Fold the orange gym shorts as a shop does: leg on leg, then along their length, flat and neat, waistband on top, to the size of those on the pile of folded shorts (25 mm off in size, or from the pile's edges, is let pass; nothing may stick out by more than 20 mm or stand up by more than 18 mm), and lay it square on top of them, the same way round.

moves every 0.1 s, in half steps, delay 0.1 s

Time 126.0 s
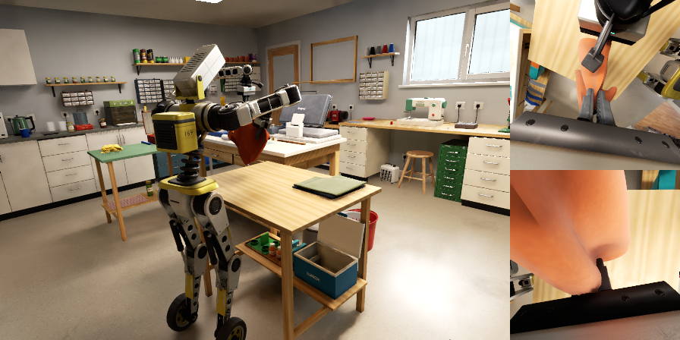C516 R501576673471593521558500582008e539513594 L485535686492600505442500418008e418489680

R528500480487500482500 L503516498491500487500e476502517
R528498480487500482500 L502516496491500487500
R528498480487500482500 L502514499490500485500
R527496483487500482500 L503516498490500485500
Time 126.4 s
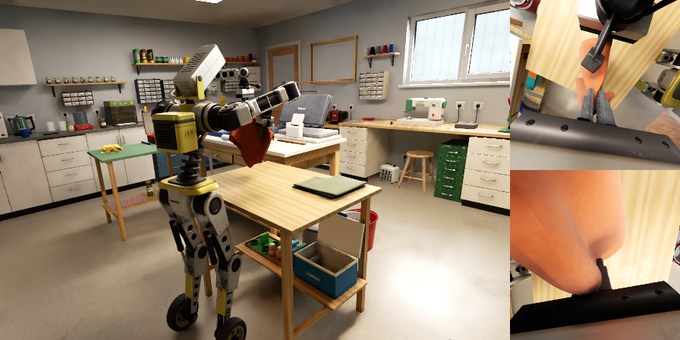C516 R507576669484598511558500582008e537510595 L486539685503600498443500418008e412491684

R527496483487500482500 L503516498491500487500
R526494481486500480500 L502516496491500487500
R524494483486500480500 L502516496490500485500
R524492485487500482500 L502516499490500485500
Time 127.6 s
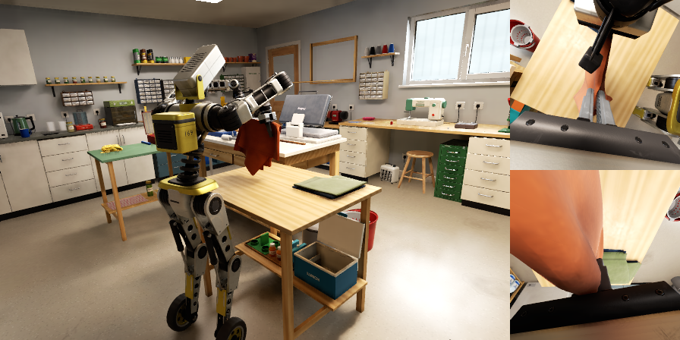C516 R521570660524596483558500582007e529499602 L488550684533592477442500418008e398501696

R513488494491500487500 L502512499493500490500
R511490495491500487500 L502510499493500490500
R510490493492500489500 L500510497493500490500
R508490494492500489500 L500510497494500492500
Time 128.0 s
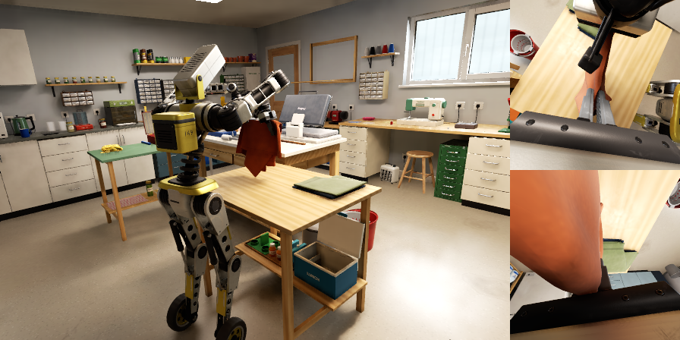C516 R524568658533592477558500582007e526498604 L488553683540587472442500418008e394505699

R508490494493500490500 L502508499495500493500
R505492497494500492500 L502508499495500493500
R503496498
hold
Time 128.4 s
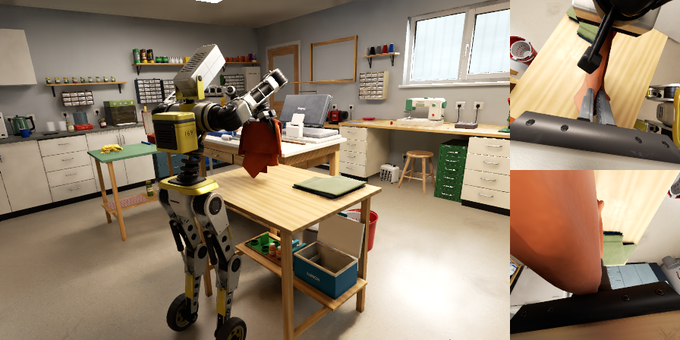C516 R525566658538589473558500582007e524497606 L489554683544585470443500418008e392508700

hold
hold
hold
hold
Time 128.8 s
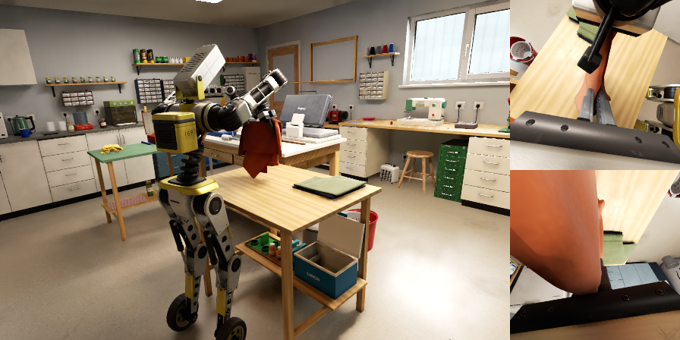C516 R525566657538589473558500582007e524497606 L489554683544585470443500418008e392508700

hold
hold
hold
hold
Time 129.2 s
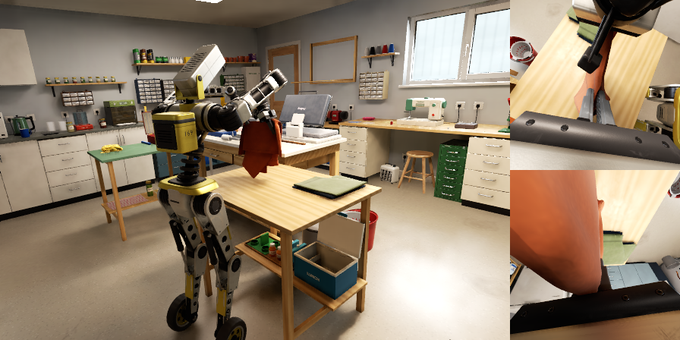C516 R525566657538589473558500582007e524497606 L489554683544585470443500418008e392508700

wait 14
R496500501501500502500 L497494502502502503500
R488500501503502505500 L495488506502504506500
R485500503506504508500 L493484507503506508500
R483502504507506510500 L491484509506506508500
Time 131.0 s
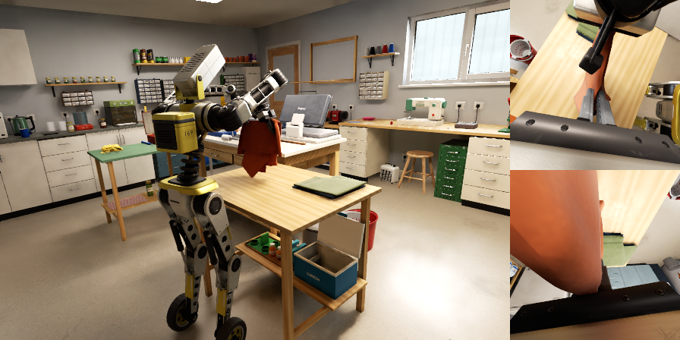C516 R523566658534591475559500581007e525497605 L488552684540587470440499420008e394507700

R482504506509506509500 L493482510509506509500
R480502507509506509500 L493482510510506510500
R479502508508506511500 L491480511508506511500
R477502509509508513500 L491478511509508513500
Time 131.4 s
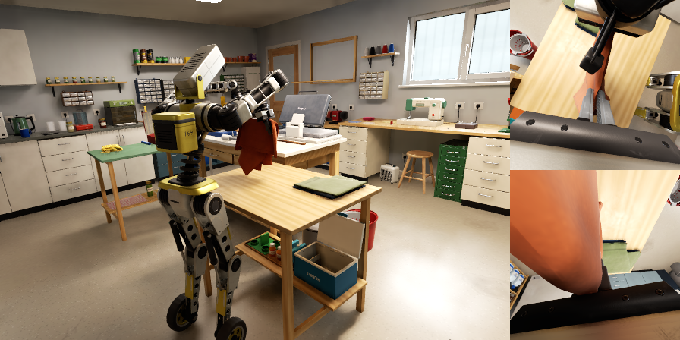C516 R519567660526594479563500578007e526498604 L486549686532591474437500422008e397503698

R475502513512508513500 L491478511511508512500
R472502513512508513500 L489476513511508512500e517474483
R470502514512508513500 L488474514511508512500
R472502515512508513500e504500495 L489474513512508513500
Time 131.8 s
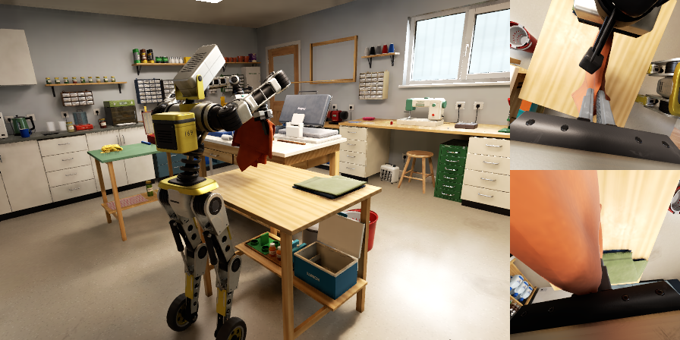C516 R513568662515598487568499574007e528499603 L484543689521596480432500427008e400499694

R470502516513508515500e504500495 L490476514512508513500
R470500519515508514500 L489474515514508512500
R468500520515508514500 L488474514514510512500
R466498522514508512500 L488474514514510512500
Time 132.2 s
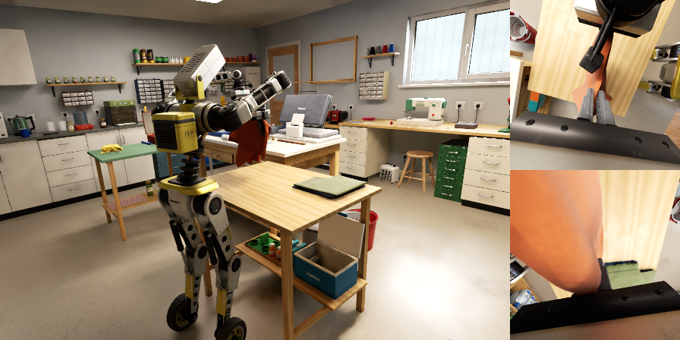C516 R506568667504600497572499569007e529499602 L481538692511599488427500431008e404495691

R466498522514508512500 L489474515514508512500
R466496524515508514500 L489474515514508512500
R467496526515510514500 L489474513514508512500
R467496526515510514500 L488474514514508512500
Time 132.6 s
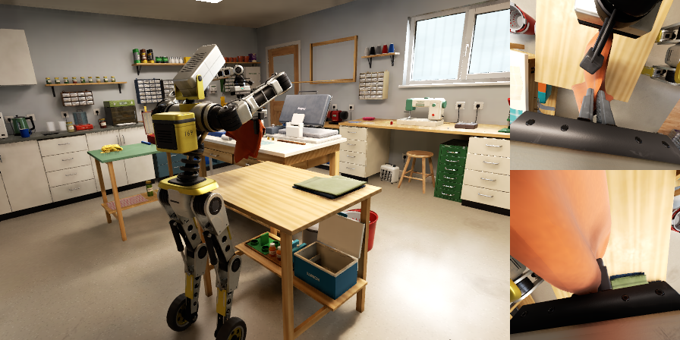C516 R498567672494600508577500564007e529501602 L479532695501600498423500436008e408491687

R467494526515508511500 L488474514514510512500
R468492528515508511500 L489474513515510511500
R469492529515508511500 L489476513514508510500
R471492528515508511500 L490476514514508510500
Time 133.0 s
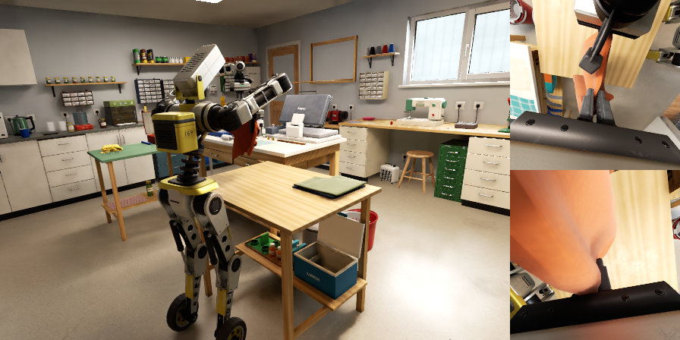C516 R491566678486597520581500559007e530502603 L476527698493599509419500441008e410489684

R473494527514506510500e495496503 L491476511514508510500
R474492526513506508500 L490478510513506508500e506482481
R474490526513506508500 L491480511511506509500
R476490525513506508500 L493480510510506507500
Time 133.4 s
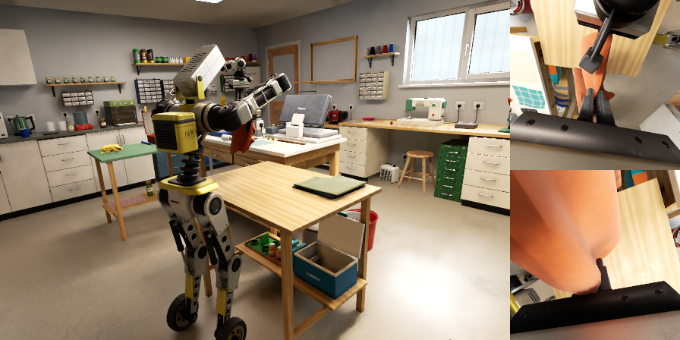C516 R485564684481593530584499555007e528501604 L474522701487597519416499446008e412486680

R480492524510506507500 L494482509512506506500
R482492523510506507500 L491482509512506506500
R482492520510506507500 L493484507509506506500
R484494516509504506518 L495488506508504504500
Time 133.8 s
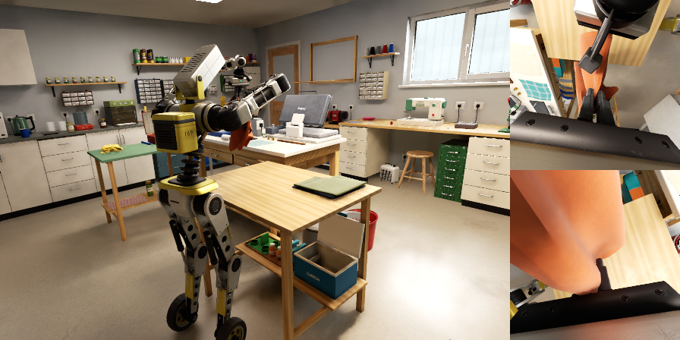C516 R481562689478590539586500551007e528502605 L473519703484595527414500449008e412484678

R491498509 L498492504
hold
L500498500501500502500
R500500500500500500520
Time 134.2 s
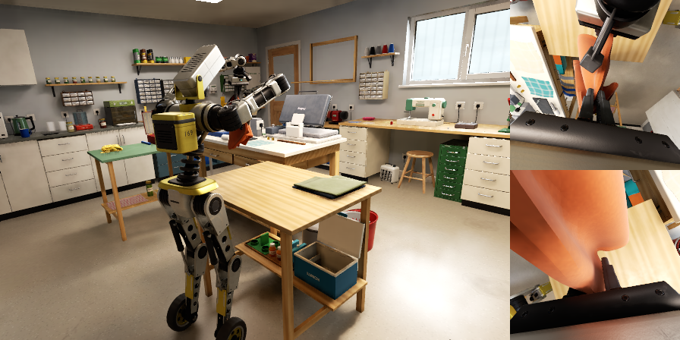C516 R480562690477588540587500550025e528502606 L472518704483594529413500450008e413484678

hold
R500498500500500500511
R502494499
R504488495500500500504
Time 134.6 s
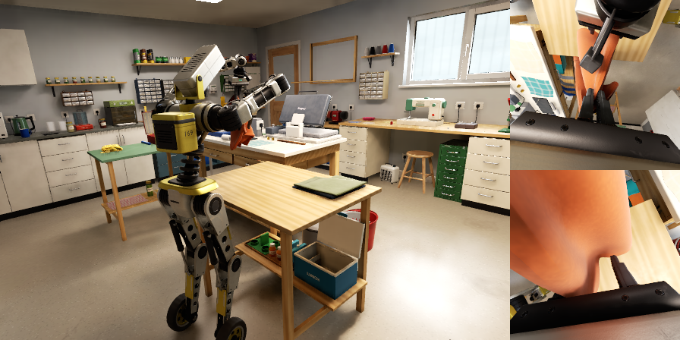C516 R480561690477588540587500550056e528502606 L472518704483594529413499450008e413484678

R507480490
R507470485
R509460481
R512454479 L499498498
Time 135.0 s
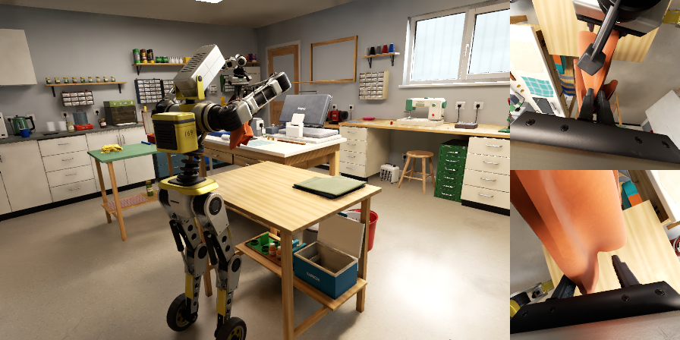C516 R482555687477588541587500550060e529499602 L472518704483594529414499450008e413484678

R514452478
R513450476
R513452476
R512454479
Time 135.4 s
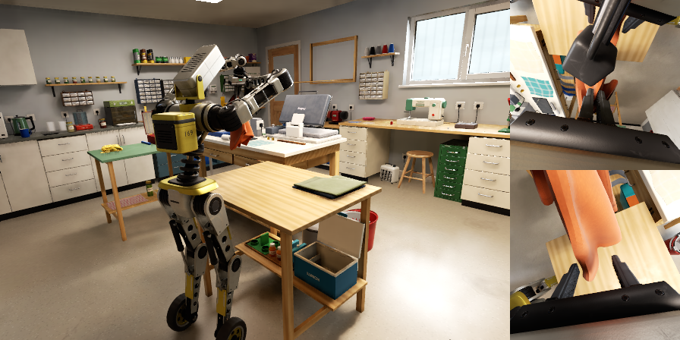C516 R485544682477588541587500550060e530496596 L472518704483594529414499450008e412484678

R510462483
R506472488
R503486493
hold
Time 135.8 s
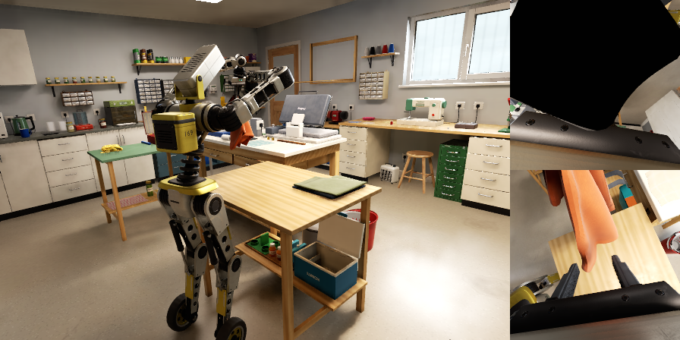C516 R486538679477588540587500550060e531495593 L472518704483594529414499450008e412484678

hold
hold
hold
hold
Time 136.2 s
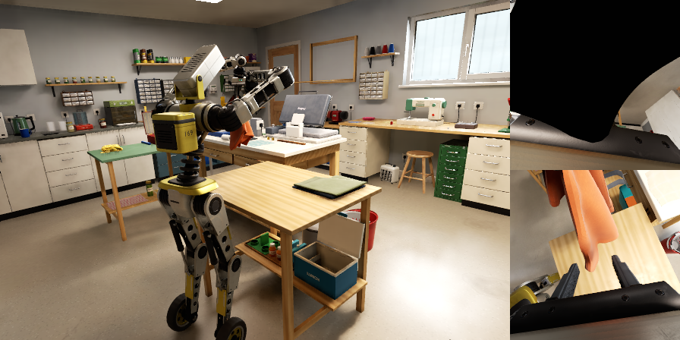C516 R486538679477588540587500550060e531495593 L472518704483594529414499450008e413484678

hold
hold
hold
hold
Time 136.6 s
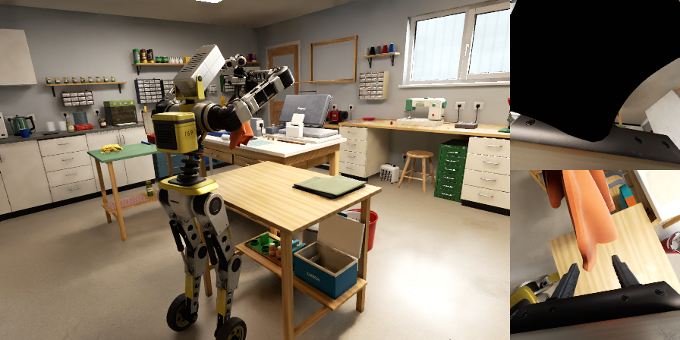C516 R486538680477588540587500550060e531495593 L472518704483594529414499450008e413484678

hold
hold
hold
hold
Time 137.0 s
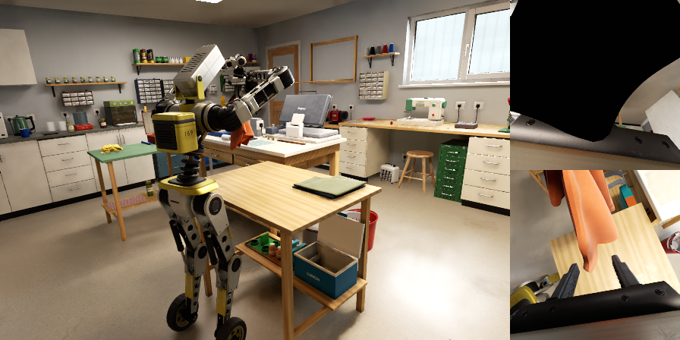C516 R486538680477588540587500550060e531495593 L472518704483594529414499450008e413484678

hold
hold
hold
hold
hold
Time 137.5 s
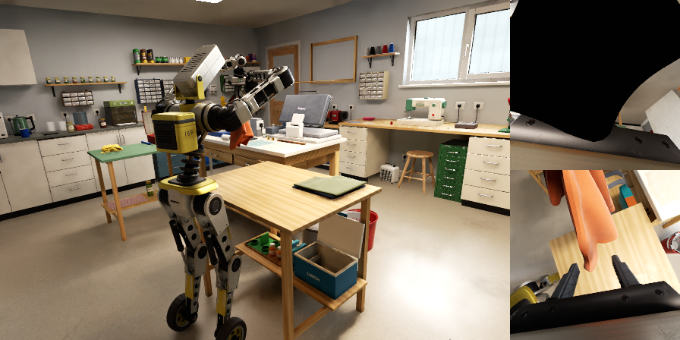C516 R486538680477588540587500550060e531495593 L472518704483594529414499450008e413484678

hold
hold
hold
hold
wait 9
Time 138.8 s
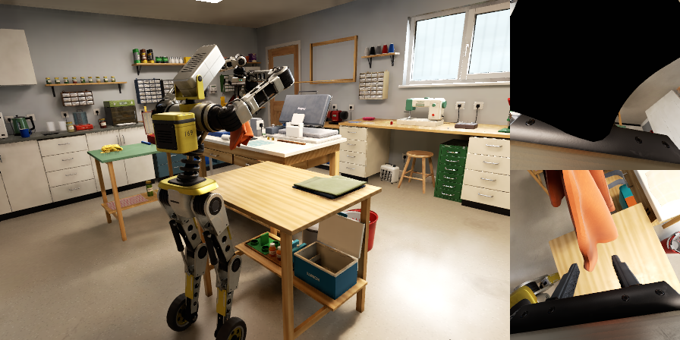C516 R486538680477588540587500550060e531495593 L472518704483594529414499450008e413484678

hold
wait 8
R502500499
R504500495501504502500e502494489
R505502489503508505500
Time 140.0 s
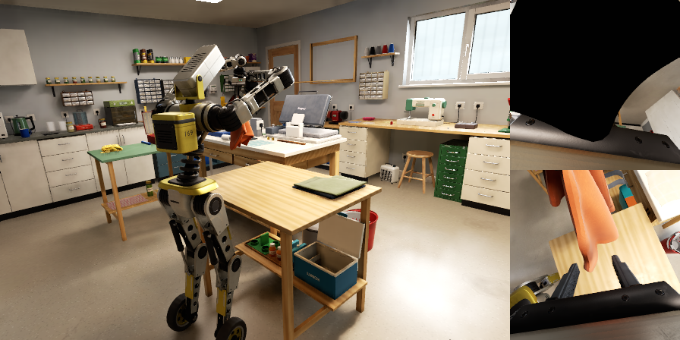C516 R486538679477588541587500550060e531494592 L472518704483594529414499450008e412484678

R507504485504512509500
R509506481502516513500
R511504477503520515500
R513506474504522519500
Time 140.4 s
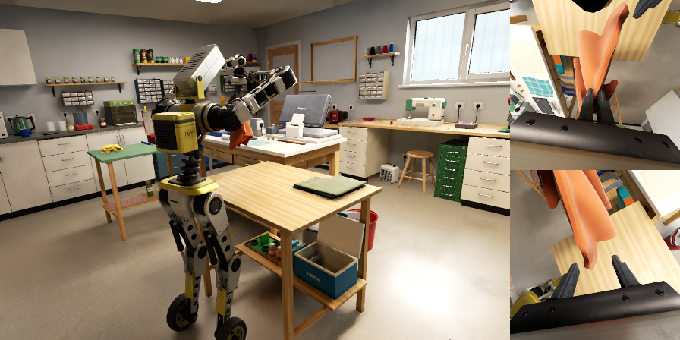C516 R488539676474585545591506540060e534496585 L472518704483594529414499450008e412484678

R515508472503524522500
R515510472503524522500
R511508475502522520500
R510510476502522520500
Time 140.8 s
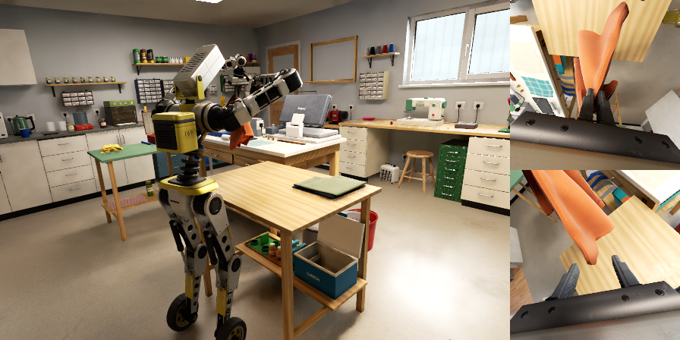C516 R491541670470579553595520524060e539500574 L472518704483594529414499450008e412484678

R511510477503522522500
R512510479505522524500
R510512480503520525500
R507512483502520523500
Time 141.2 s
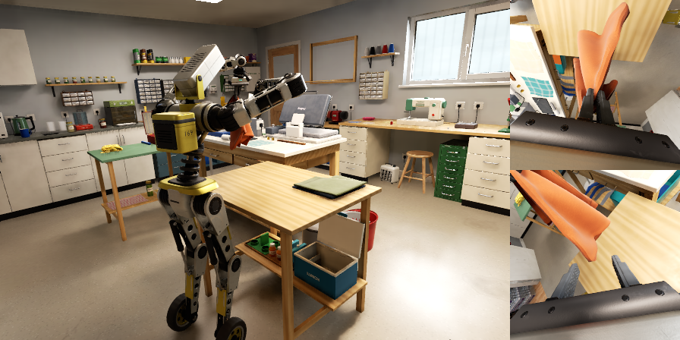C516 R494543665466572560593537508060e542505565 L472518704483594529414499450008e412484678

R507512485501520526500 L500498500
R505512487501518526500e504520465
R503514488501518526500e502518469
R503514490501518526500
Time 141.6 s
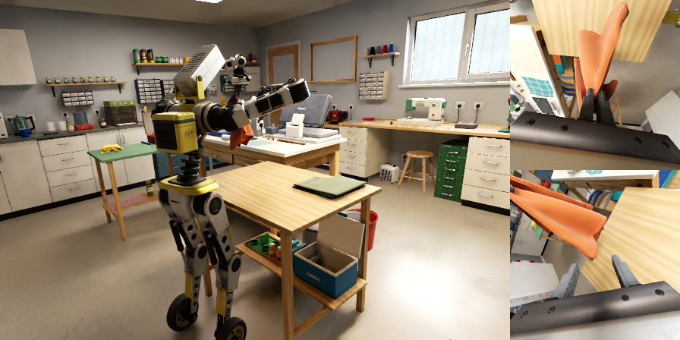C516 R495546662462564566584554496060e543510557 L472518704483594529414499450008e413484678

R505516489501518526500
R505518489503516528500
R503518490503516528500
R503518490501514529500
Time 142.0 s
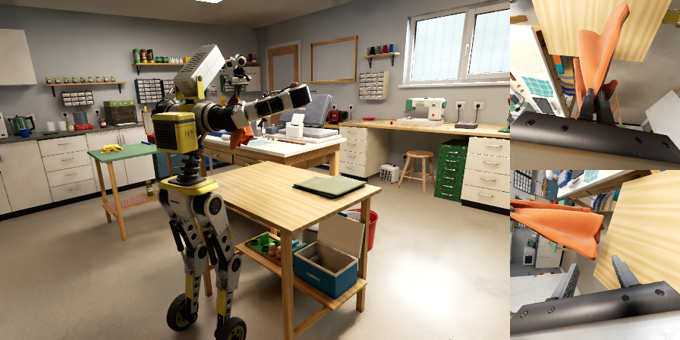C516 R496549660459555573570570486060e543516551 L472518704483594529414499450008e413484678

R501518492501514529500
R503520493501514529500
R503522493502512530500
R501522492502512530500
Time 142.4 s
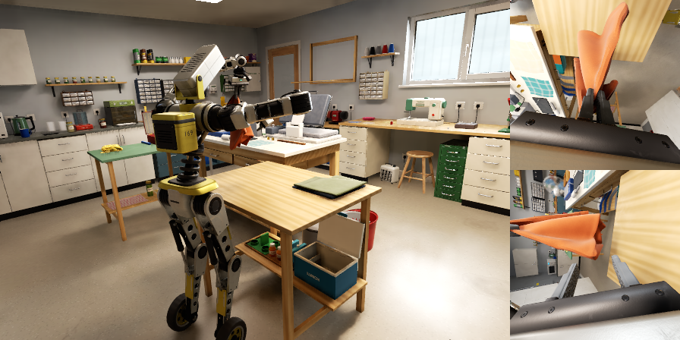C516 R496554658456545578550584480060e543523547 L472518704483594529414499450008e413484678

R501520492501512529500
R501520494500510532500
R499520496500508532500
R501522494500508532500
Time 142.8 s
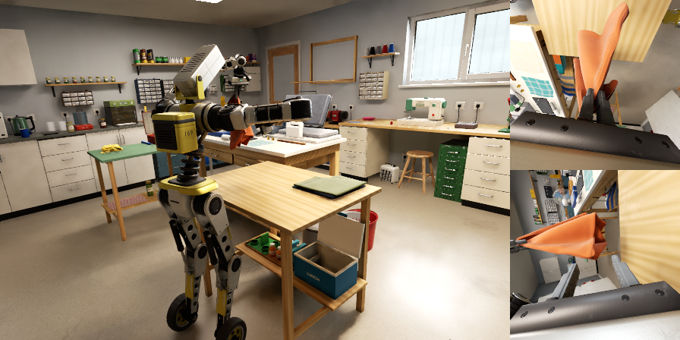C516 R497558657453533582527594477060e543529543 L472518704483594529414500450008e413484678

R501520494500508532500
R500520497499508530500
R499520498499508530500
R498520497499506533500
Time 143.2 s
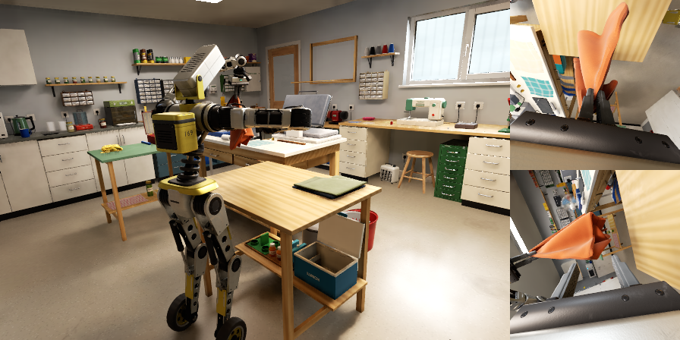C516 R497563656452522585503597476060e542538541 L472518704483594529414499450008e413484678

R498520497499504533500
R497520500499504533500
R497520502499504533500
R494518502499502533500
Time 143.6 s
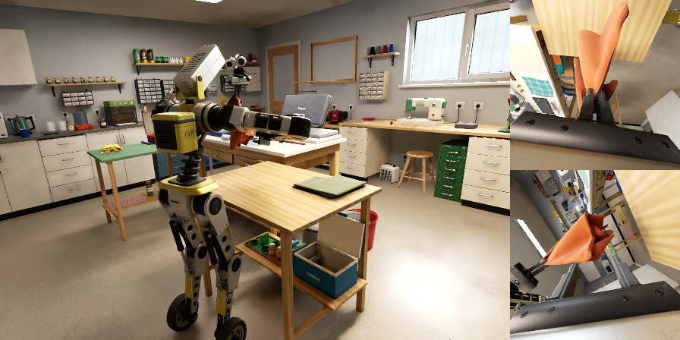C516 R496567656451511586477594475060e540547540 L472518704483594529414499450008e413484678

R496518501499500533500
R494518502499500533500
R495520503499500533500
R495520503499500533500
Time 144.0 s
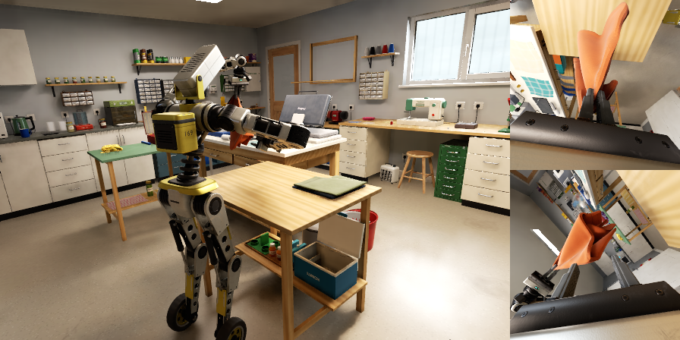C516 R495571656450499586454585475060e539555541 L472518704483594529414499450008e413484678

R493518505499498533500
R493518505499496533500
R493518505497496534500
R493516505496496532500
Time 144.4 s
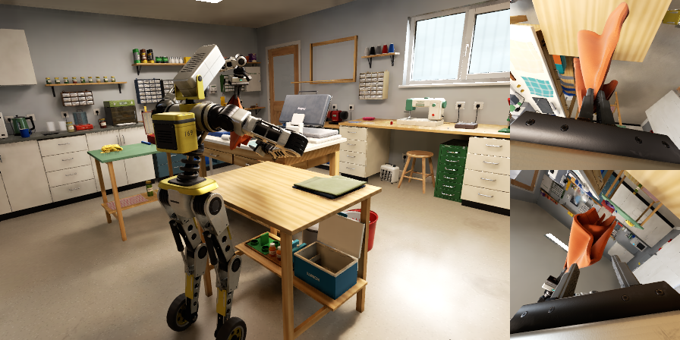C516 R494576657450487586435571473060e537562543 L472518704483594529414499450008e413484678

R492516506498494531500
R493514507498494531500
R494514509498494531500
R493514507498492531500e495522523
